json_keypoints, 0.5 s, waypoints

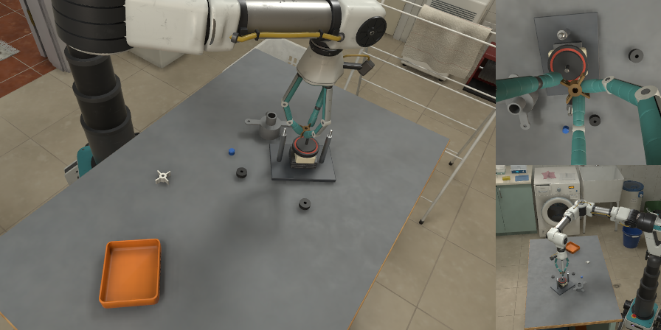R 417 -560 130, 0 0 -100, -81 -59 0, 17, tips 0 -28 199, 7 5 199, -7 5 199. Base. Camera 64 -1062 706, 27 59 -76, 94 -34 7
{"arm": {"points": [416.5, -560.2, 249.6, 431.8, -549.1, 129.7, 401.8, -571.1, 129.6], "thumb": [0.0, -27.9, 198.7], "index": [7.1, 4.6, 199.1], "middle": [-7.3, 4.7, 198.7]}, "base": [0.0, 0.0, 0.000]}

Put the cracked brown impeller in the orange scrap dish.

{"arm": {"points": [296.0, -604.4, 257.2, 307.7, -592.7, 137.1, 283.2, -615.6, 137.2], "thumb": [0.0, -7.0, 192.8], "index": [-14.1, -11.7, 187.9], "middle": [11.5, -9.6, 188.6]}, "base": [0.2, -0.1, 0.000]}
